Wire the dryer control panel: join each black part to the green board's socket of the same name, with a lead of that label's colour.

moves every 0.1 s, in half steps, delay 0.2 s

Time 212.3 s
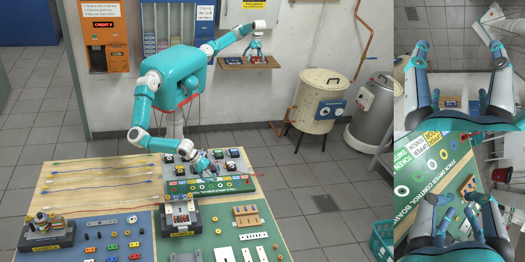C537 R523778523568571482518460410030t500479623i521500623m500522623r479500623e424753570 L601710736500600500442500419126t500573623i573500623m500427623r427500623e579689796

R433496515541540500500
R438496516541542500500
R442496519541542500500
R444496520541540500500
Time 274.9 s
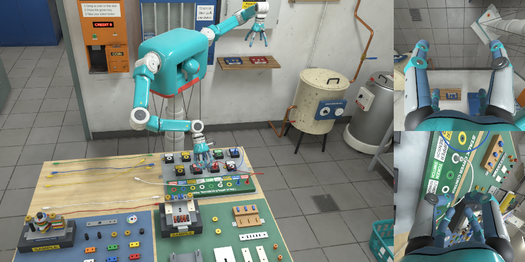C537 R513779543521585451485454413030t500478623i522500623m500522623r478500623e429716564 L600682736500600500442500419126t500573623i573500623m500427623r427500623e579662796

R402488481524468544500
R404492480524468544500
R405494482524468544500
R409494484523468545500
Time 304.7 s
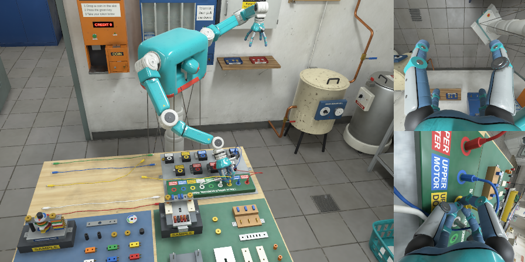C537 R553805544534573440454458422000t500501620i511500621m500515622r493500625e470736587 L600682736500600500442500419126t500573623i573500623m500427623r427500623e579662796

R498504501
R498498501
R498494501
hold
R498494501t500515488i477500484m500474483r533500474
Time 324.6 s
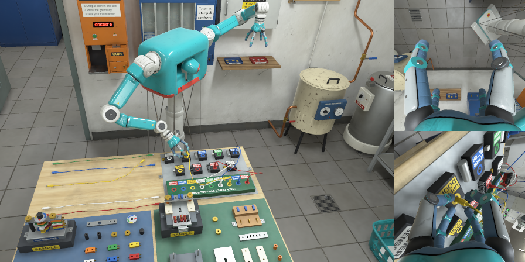C537 R490800596567570475522449417032t500478624i523500624m500523624r478500623e389733594 L601683736500600500442500419126t500573623i573500623m500427623r427500623e579662796

R480440505529528498500
R487454501536538498500
R489462497540540498500t500501500r501500500
R487466493540540498500e492484493
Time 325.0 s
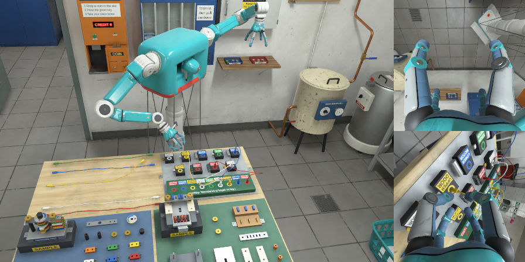C537 R485788597564573476506465407031t500478623i522500624m500522624r477500623e384726593 L600682736500600500442500419126t500573623i573500623m500427623r427500623e579662796

R485470490540540498500e491480491
R484474488539540496500e489480497
R482478487539540496500
R480482488540540498500
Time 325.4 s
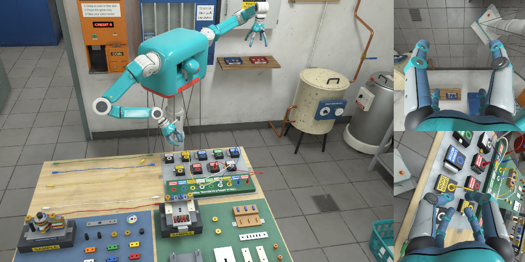C537 R482781596558579481475495403030t500478623i522500624m500522624r478500623e381722592 L600682736500600500442500419126t500573623i573500623m500427623r427500623e579662796

R479484487540540498500
R479486487540540498500
R479488487540540498500
R477490488539540496500e479484516
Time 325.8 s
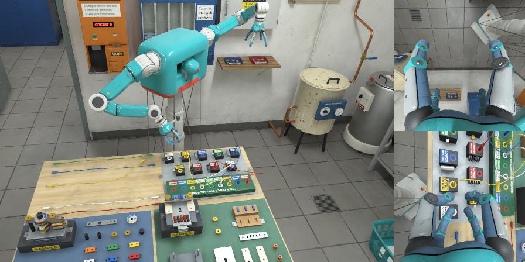C537 R477778593554583488447523419030t500478623i522500624m500522624r478500623e377717593 L600682736500600500442500419126t500573623i573500623m500427623r427500623e579662796

R475490489539540496500e477494529
R474492490540540498500e478496531
R474494490540540498500e479508539
R475494491540540498500e479510539
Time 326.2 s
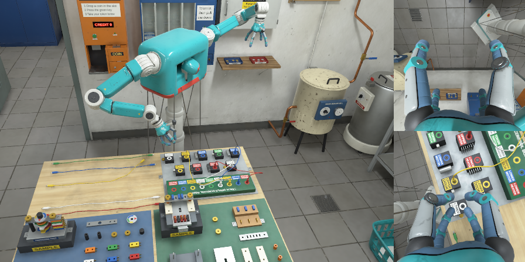C537 R472776590554584498427545450030t500478623i522500624m500522624r478500623e372714598 L600682736500600500442500419126t500573623i573500623m500427623r427500623e579662796

R471494493540540498500e481498531
R471494493539540496500e481488527
R469496494539540496500
R468498495540540498500
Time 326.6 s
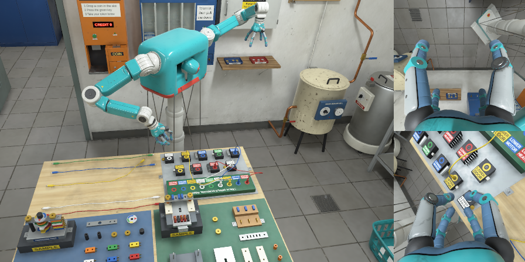C537 R466775589556583507418556490030t500478623i522500624m500522624r478500623e368714605 L600682736500600500442500419126t500573623i573500623m500427623r427500623e579662796

R466498496540540498500
R462500498537538497500
R454502503536536498500
R439506509531530499500
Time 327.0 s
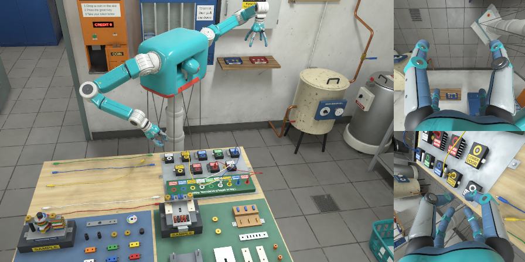C537 R459775588560579513422554533030t500478623i522500624m500522624r478500623e364712612 L600682736500600500442500419126t500573623i573500623m500427623r427500623e579662796

R415518520518518499500
R398534531
R407556531
R430572526
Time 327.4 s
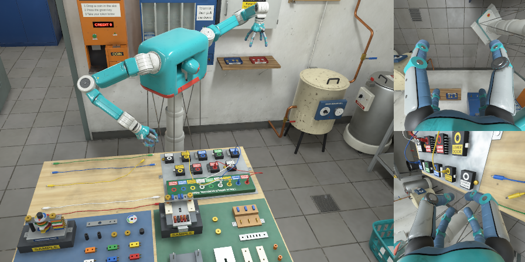C537 R443778591564575516431546556030t500478623i522500624m500522624r478500623e358707627 L600682736500600500442500419126t500573623i573500623m500427623r427500623e579662796

R460570515
R485554506
R497528502
hold
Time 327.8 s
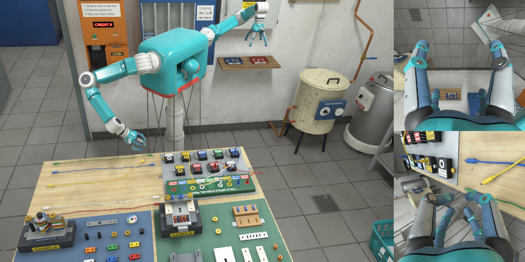C537 R430792596564575516431547556030t500478623i522500624m500522624r478500623e359713635 L600682736500600500442500419126t500573623i573500623m500427623r427500623e579662796

hold
hold
hold
hold
